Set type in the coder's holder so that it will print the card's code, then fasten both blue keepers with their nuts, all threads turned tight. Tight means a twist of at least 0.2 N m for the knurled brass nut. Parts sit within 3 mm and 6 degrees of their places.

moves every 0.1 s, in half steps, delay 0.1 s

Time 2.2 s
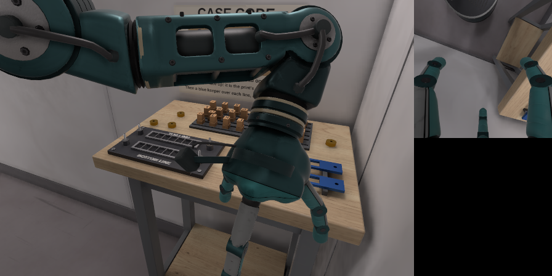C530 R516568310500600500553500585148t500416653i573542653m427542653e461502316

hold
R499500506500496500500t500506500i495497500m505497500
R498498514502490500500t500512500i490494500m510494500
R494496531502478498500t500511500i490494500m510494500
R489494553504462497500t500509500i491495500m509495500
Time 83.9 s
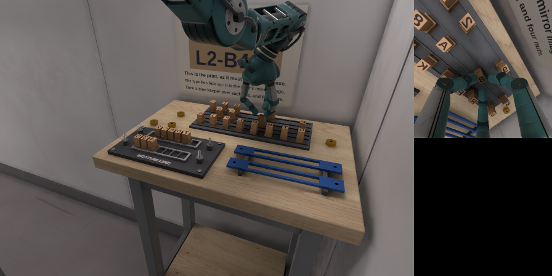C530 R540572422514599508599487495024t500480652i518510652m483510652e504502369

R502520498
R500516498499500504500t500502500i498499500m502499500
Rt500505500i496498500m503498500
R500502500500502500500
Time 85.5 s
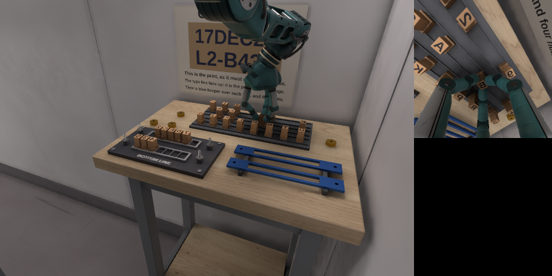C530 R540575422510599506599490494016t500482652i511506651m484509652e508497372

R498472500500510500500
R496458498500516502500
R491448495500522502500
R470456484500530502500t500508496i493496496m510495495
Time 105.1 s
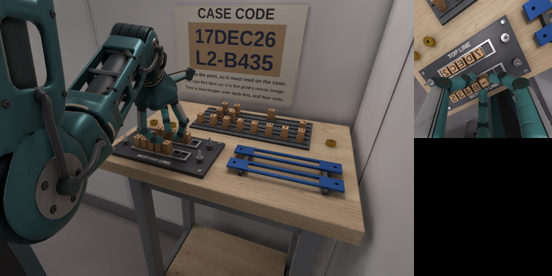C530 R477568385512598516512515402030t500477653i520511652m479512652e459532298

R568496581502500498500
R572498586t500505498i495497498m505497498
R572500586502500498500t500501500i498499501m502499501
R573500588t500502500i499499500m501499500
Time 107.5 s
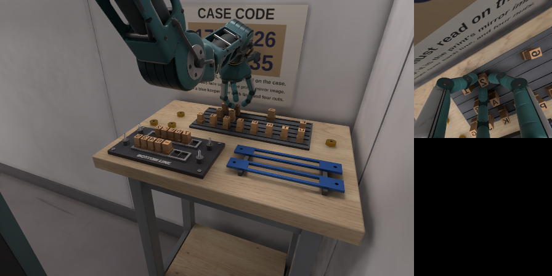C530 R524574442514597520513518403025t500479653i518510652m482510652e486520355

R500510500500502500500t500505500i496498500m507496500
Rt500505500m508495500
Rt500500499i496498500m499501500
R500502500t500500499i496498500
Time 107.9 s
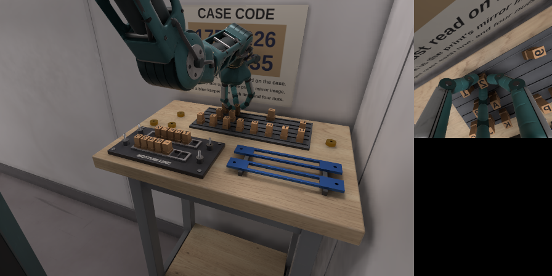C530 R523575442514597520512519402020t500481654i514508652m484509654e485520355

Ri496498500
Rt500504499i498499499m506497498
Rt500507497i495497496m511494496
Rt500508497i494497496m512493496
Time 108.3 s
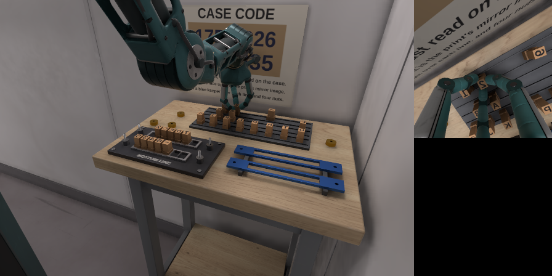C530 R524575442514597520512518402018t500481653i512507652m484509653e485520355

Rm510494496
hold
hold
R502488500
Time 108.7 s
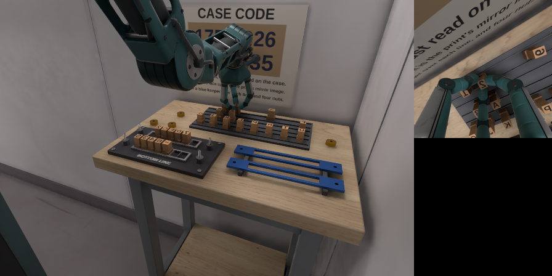C530 R523575442514597520512518402017t500482652i511507651m484509653e485520355

R500474500
R498456498
R495446493
R483452476
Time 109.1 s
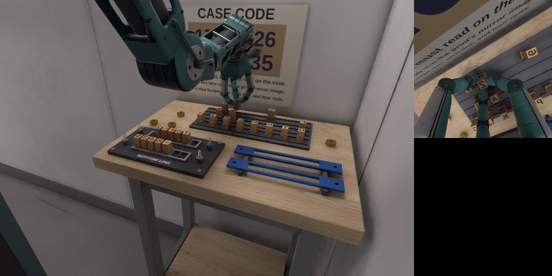C530 R523567441514597520512519402017t500482652i511507651m484509653e485520355

R468470453
R450488433498498502500t500508497i493497496m512494494
R442496420498498504500t500509497i492496496m513493494
R440500416t500509496i491496495m514493493
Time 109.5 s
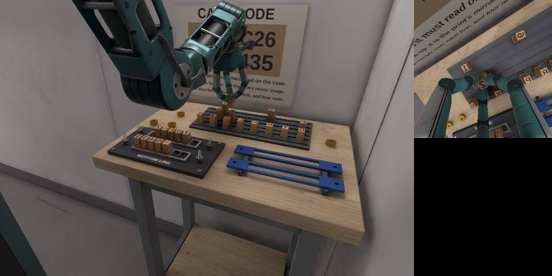C530 R514562428513597520513518402016t500482652i511506651m484509653e478527343

R440500416498498504500i492496496
R439502413498498504500i492496496
R438502415498498504500i492496496m513493493
R438502415498498504500
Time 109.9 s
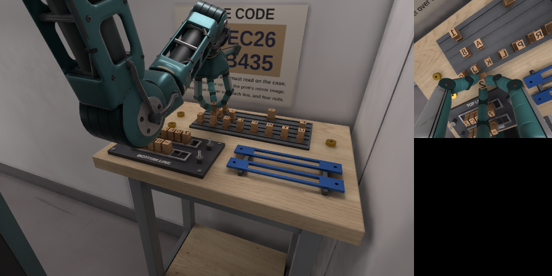C530 R501562410511597519513518403016t500482652i511506651m484509653e469532327

R438502415
R438502415498498504500
R440500416
R444500420498498504500
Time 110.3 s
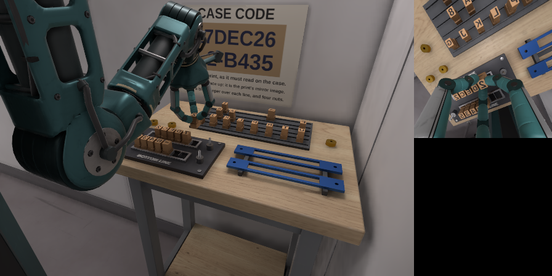C530 R488562392509598519514517403016t500482652i511506651m484509653e460533308

R451502429
R462504449t500508497i494498497m512494494
R478506469498500502500t500506497i495499498m510495495
R490506487i495499498m510495495
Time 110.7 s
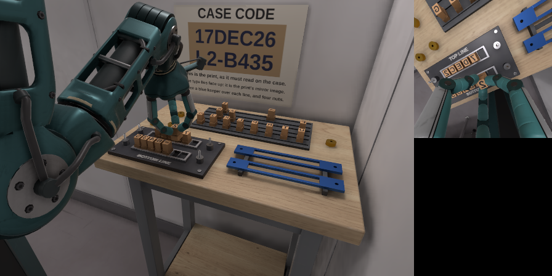C530 R480563380508598518515517402016t500482652i511507651m484509653e455531294

R498504498500500502500i495499498m510495495
Ri495499498m510495495
Rt500507498i495499498m511495495
Ri495499498m511495495
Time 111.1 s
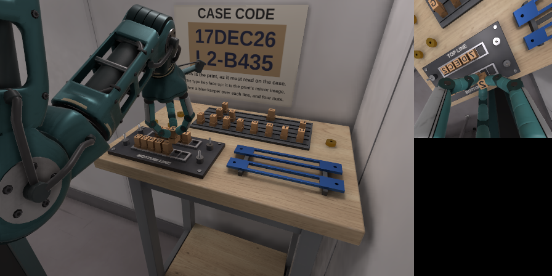C530 R480564380507598518514517402016t500482652i511507651m484509653e455530294

Ri495499498m511495495
Ri495499498m511495495
R500504500498500502500i495499498m511495495
R500510500i495499498m511495495
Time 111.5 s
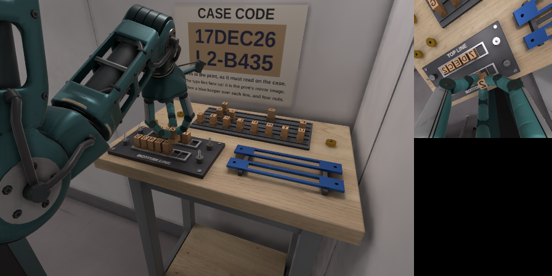C530 R479564380507598517514516402017t500482653i512507651m484509653e455530294

R500522500498500504500i495499498m511495495
R500532500t500507497i495499498m511495495
R500536500i495499498m511495495
R500536500i495499498m511495495
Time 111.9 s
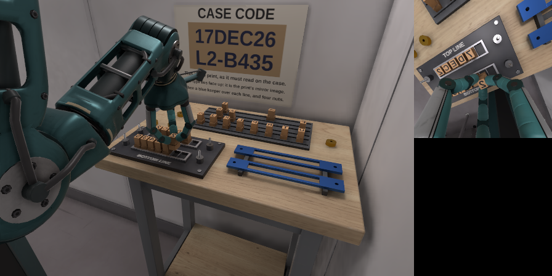C530 R479570380505599516514515402017t500482653i512507651m484509653e454530294

R500528500i495499498m511495495
R500518500i495499498m511495495
Ri495499498m511495495
Ri495499498m511495495
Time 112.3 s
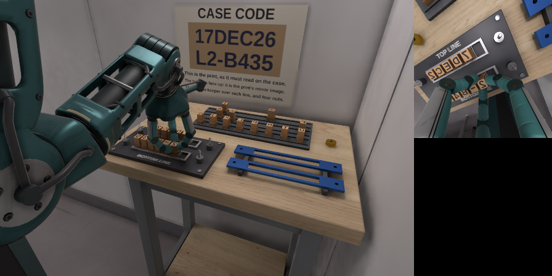C530 R479574380505599516514515402016t500482653i512507651m484509653e454530293

Ri495499498m511495495
Ri495499498m511495495
Rt500505498i496499498m508496496
Rt500502500i499500500m503499499
Rt500499500i501500500m499500500
Rt500499500i501501500m499501500
Rt500498500i502501500m499501500
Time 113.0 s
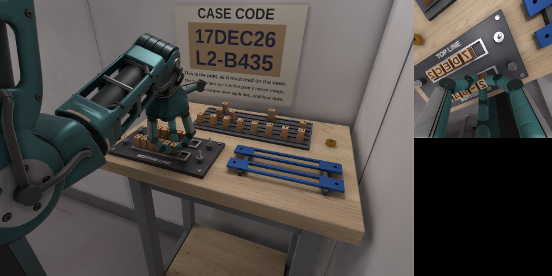C530 R479574380505599516514515402019t500481653i512507652m483510653e454530293

Rt500498500i503502500m498501500
R500498500t500495499i506503500m496502499
R500484500t500497499i506503500
R504470502i505503501m498501500
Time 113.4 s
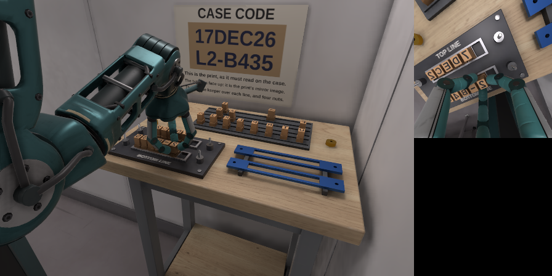C530 R479574380505599516514515402026t500477653i516509651m481511653e454530293

R515468512498500500500
R529474524496502499500
R553482545492502497500
R575492562488502496500t500502500i498499500m503498499
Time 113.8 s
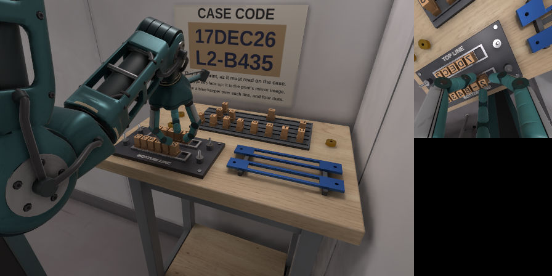C530 R484568383506599514513513402030t500476652i520511652m479512653e457532303

R589498572487502494500t500502499i497498499m504497498
R591500572487502494500t500506498i492496497m508495496
R591500572487502494500t500501500i499500500m501500500
R589498572487502494500t500502500i497498499m503498499
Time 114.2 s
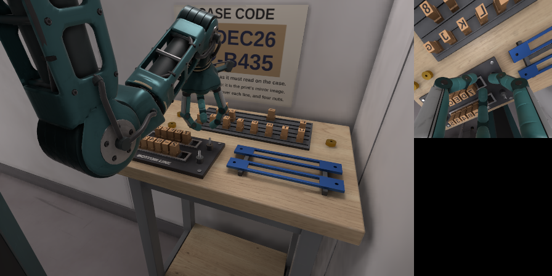C530 R502567398509599504512503401020t500480651i515509651m485509650e470532327

R586498570487502492500t500499502i503502502m497502502
R578500565489502493500
R559506546493500495500
R537510527
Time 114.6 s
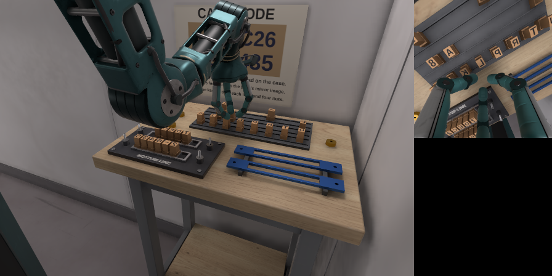C530 R520567412513599495511493401024t500480653i517510652m483510652e481526344

R517510512500500498500
R504506502
hold
R498502500
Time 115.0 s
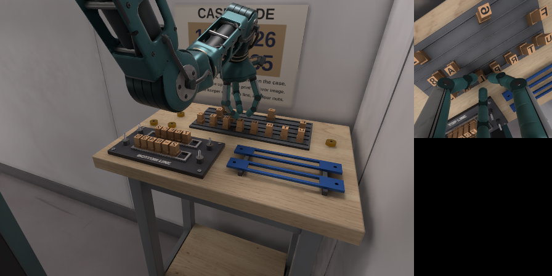C530 R523569414514599494511492401024t500479653i518510653m482510652e483525346

hold
hold
R500504500
R500508500
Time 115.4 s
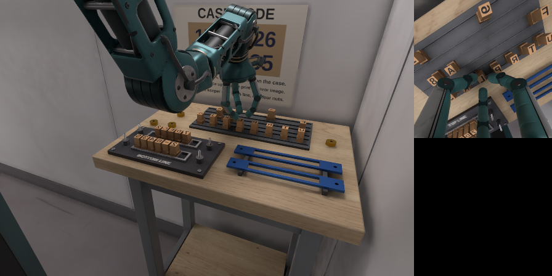C530 R523569414514599494511492401024t500479653i518510653m482510652e482525346

R498516500
R498522502
R500524502
R502518500t500504500i497498500m502499501
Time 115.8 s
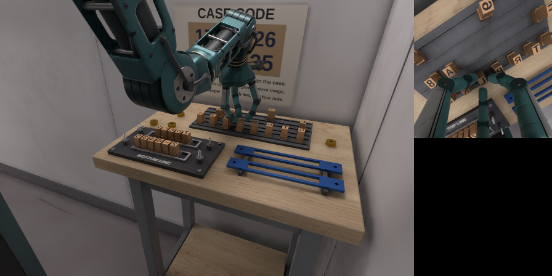C530 R523573415514599494511492401024t500479653i518510653m482510652e482526345

R500510498t500506500i495497500m504498501
R500504500500502500500t500506500m504497500
Rt500501499i495497499m500500499
Rt500504498i498499499m505497498
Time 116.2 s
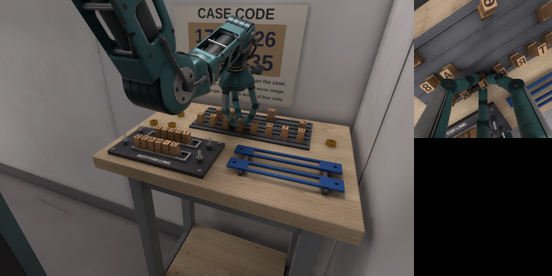C530 R523575415514599494510492401019t500483654i514508653m483510654e482526345

Rt500507497i494497497m509495496
Rt500509496i493496496m511493495
hold
hold
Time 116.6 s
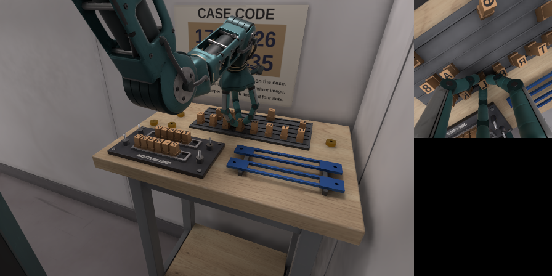C530 R523575415514599494510492401017t500483653i513507652m484509653e482526345

Rt500508497
hold
hold
R500486498
R500472498
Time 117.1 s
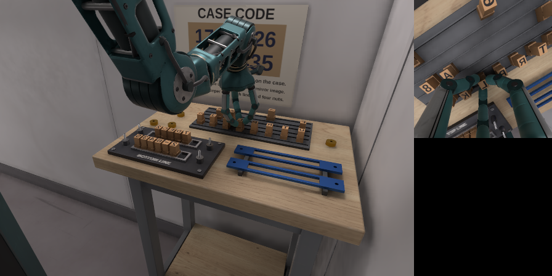C530 R523574415514599494510492401017t500483653i512507652m484509653e482526345

R498456500
R495448495
R479454479
R459470462500498500500
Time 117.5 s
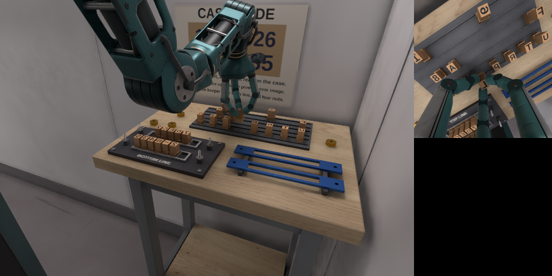C530 R521565413514599494510493401017t500483653i512507652m484509653e481526345

R439486444t500509496i493496496m511493494
R428496432498498502500t500510496i492496496m512492494
R422500429498498502500t500511495i491495495m513491493
R424502430498496502500m513491493
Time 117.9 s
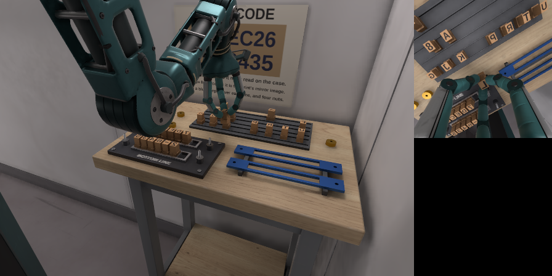C530 R507563399514599494512493401016t500484653i512507652m484509653e472531332

R424502430m513491493
R424502432500498502500m513491493
R428502434500498502500m513491493
R437502439m513491493
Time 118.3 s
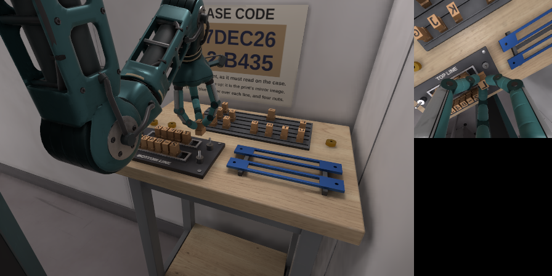C530 R491563385514599495514493401016t500484653i512507652m484509653e463533315

R455502456498498502500m513491493
R473504474t500509496i493497497m511492495
R489506491t500508497i495498498m509493496
R496506498i495498498m509493496
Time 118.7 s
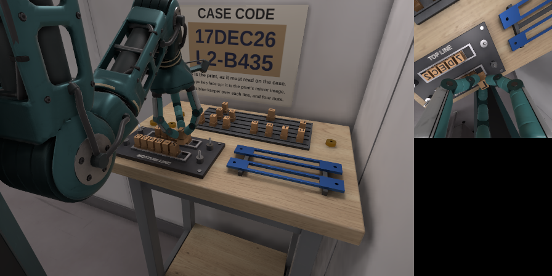C530 R484564378513599494515492401017t500484653i512507652m484510653e460533307

Ri494497498m510492495
Ri494497497m510492494
Ri494497497m510492495
Ri494497497m510492495
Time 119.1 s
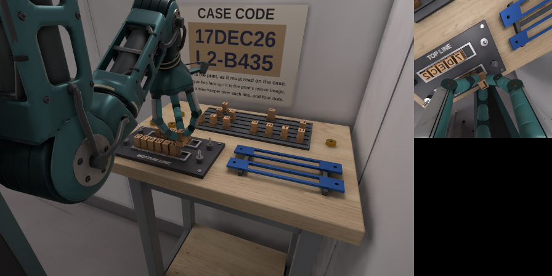C530 R484564378513599494515492401017t500484653i512507652m484509653e460533307

Ri494498497m510492495
R500504502502500502500i495498497m510492495
R500510502504500502500m510492495
R500522500504500502500t500508496i495498498m510492495
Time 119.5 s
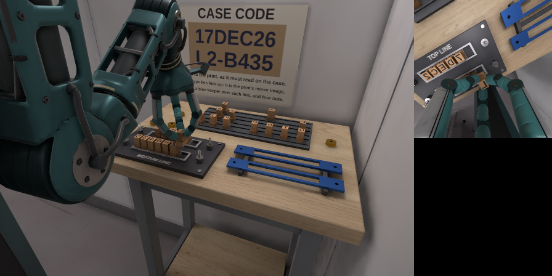C530 R484565378512599495515493401017t500484653i513507652m484509653e460533306

R500530500506500501500i495498498m510492495
R500536498504500501500i495498498m510492495
R500534498m510492494
R500528500m510492494
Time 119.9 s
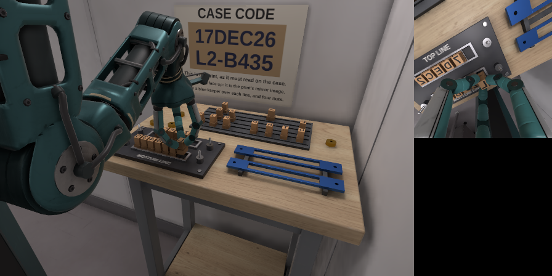C530 R484572378511599497515496401017t500484653i513507652m484509653e459532303

R500518500i495498498m510492495
Ri495498498m509492495
R500502500i495498498m509492495
Ri495498498m509492495
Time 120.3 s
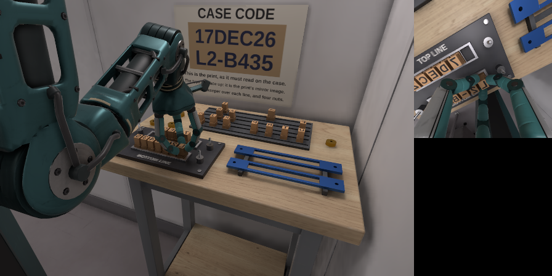C530 R484574378511599497515496401017t500484653i513507652m484509653e458532302

Ri495498498m510492495
Rt500506497i496498498m507494496
Rt500502499i499499499m502498499
R500500500500502500500t500499500i501500500m499500500
Rt500499500i501501500m499501500
Rt500498500i502501500m499501500
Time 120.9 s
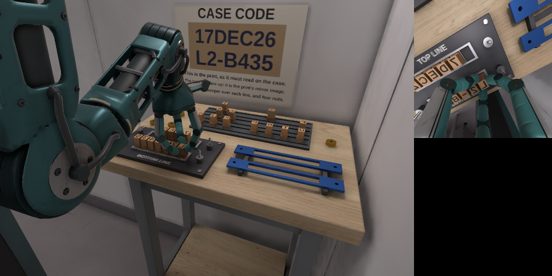C530 R484574378511599497514496401020t500482653i514508652m482510653e458532302

Rt500498500i503501500m498501500
R500498500t500494499i506503500m495503499
R500484500t500495499m496502499
R501470504t500497500m499501500
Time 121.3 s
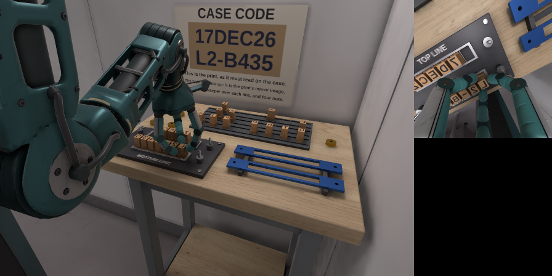C530 R484573378511599497514496401029t500477652i518510652m479512652e459532302

R510466519502500500500
R519472541504500499500
R533482571506500499500
R544494596508500499500t500503500i498499501m503498500
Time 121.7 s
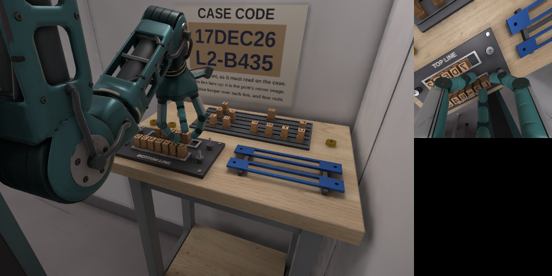C530 R488567387512599500514498401030t500476653i520511652m479512653e462533312

R550498609510502499500t500504499i497498499m505497498
R550500611512502500500t500502499i499499500m502499499
R550500611512500498500t500501500
R550500609512500498500
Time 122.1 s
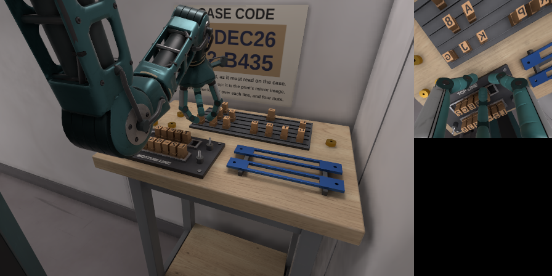C530 R498567411512599507514505401025t500479652i518510652m482510652e470532331

R550498611514500498500
R550498611514500498500
R550500609512500498500
R545502601512502498500
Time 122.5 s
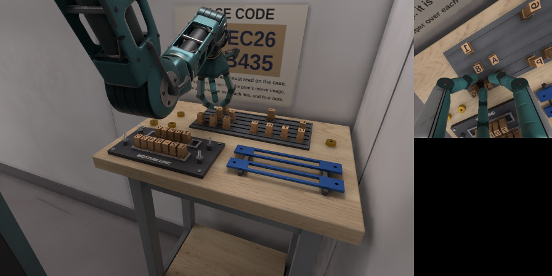C530 R509567434513598515514513402025t500480653i518510652m482511652e478525349

R535506575
R522508547506500499500
R509508523
R501508506504500499500
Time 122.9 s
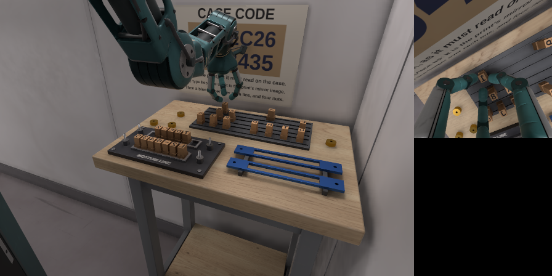C530 R514568446514597519513517402025t500480653i518510652m482511652e482520358

hold
hold
hold
hold
R500504500
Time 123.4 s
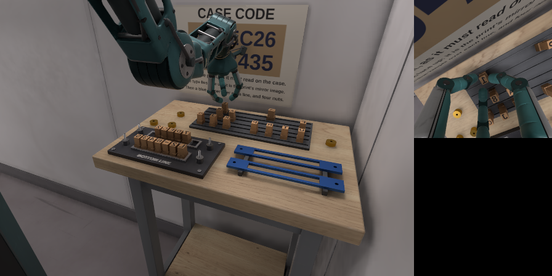C530 R514569446515597520513519403025t500480653i518510652m482511652e481520357

R500508500
R500516500
R500522500
R500524500
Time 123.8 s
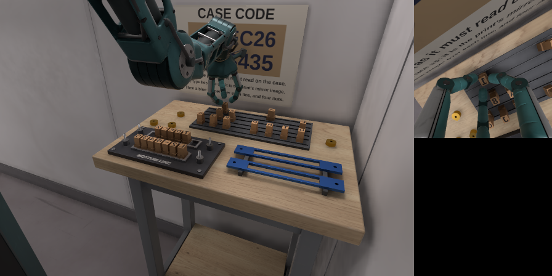C530 R514572446515597520513518403025t500480653i518510652m482511652e481520357

R500518500t500503500i498499501m501499501
R500510500t500505500i493496501m506496501
R500502500500502500500t500505500i496498500m509495500
Rt500500499i494497499m500500499
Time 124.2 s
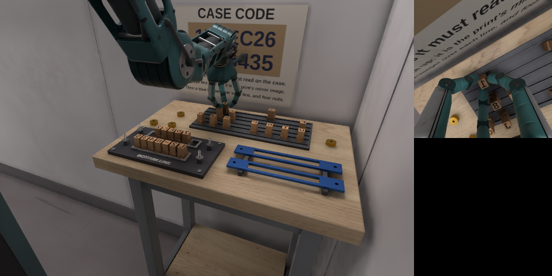C530 R514575446514597520513519403019t500482653i514508653m483510654e481520357

Rt500504498i497498498m504497497
Rt500508496i493496496m508495495
Rt500509497i493496496m510494495
hold
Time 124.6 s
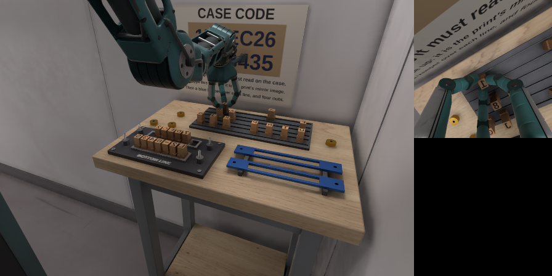C530 R514575446515597520512518402017t500482653i512507652m483510653e481520357

Rm510494496
hold
hold
R500486500
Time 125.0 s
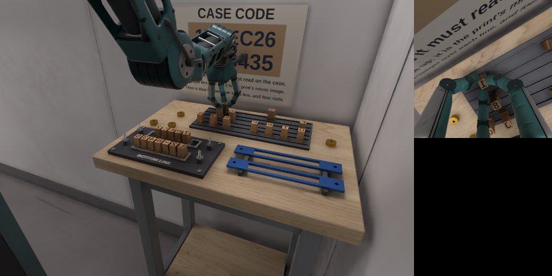C530 R514575446515597520512518402017t500482653i512507652m484509653e481520357

R500470498
R499454496
R495446489
R484454466
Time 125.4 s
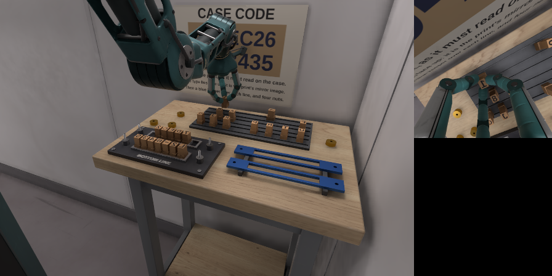C530 R513566445515597520512519403017t500482653i512507652m484509653e481521356

R474472438498498502500t500508496m510493495
R462490416t500509496i493496497m511492494
R458496404t500510495i492495496m512491493
R455502397498500502500m513491493
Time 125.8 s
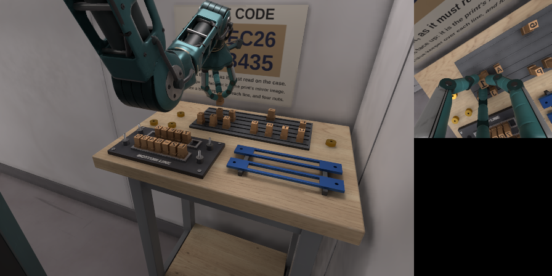C530 R506562429514597520513518403017t500483653i512507652m484509653e475528343

R455502397498498502500m513491493
R455502399m512491493
R455502399498498502500m512491493
R456502402m512491493
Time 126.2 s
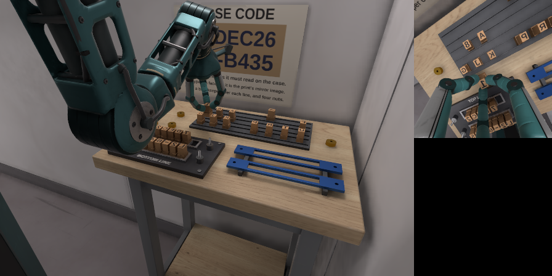C530 R497562408513597520514518403017t500483652i512507652m484509653e467533323

R460502408498500502500m512491493
R471504432498500502500m512491493
R481506457m512491493
R492506481t500509496i493496496m511492494
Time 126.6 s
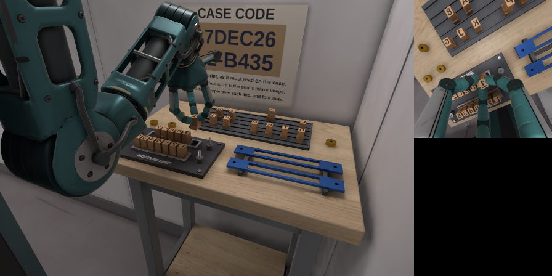C530 R490563393512597519514518403017t500483652i512507652m484509653e460533309

Rt500507497i495497498m509493495
Rm509492495
R500502500m509492495
Rt500508497m509492495
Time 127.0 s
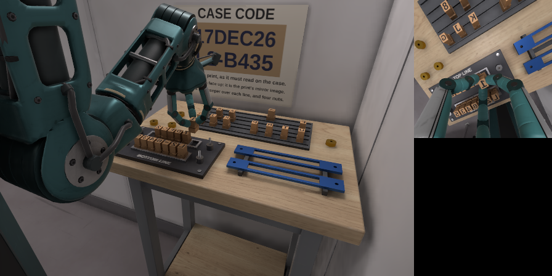C530 R490563392512597519514517403017t500483652i512507652m484509653e460533308

Rm509492495
Rm509492495
R500504502496500501500m509492495
R500510502494500501500m509492495
